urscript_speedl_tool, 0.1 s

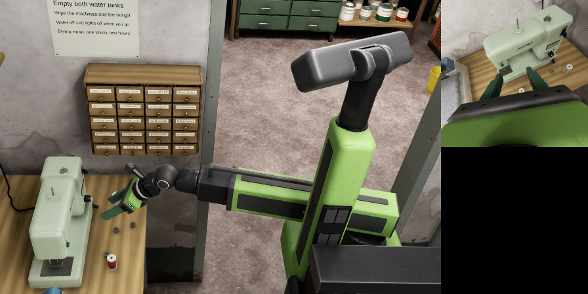R -267 1159 1053, -71 69 12, 16 0 99, 62. Camera 1470, 5 64 77, 100 -8 0

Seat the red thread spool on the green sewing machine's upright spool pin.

speedl(in_tool([-0.073, -0.001, 0.071, 0.00, -0.03, 0.00]), a=5)
rq_move(112)
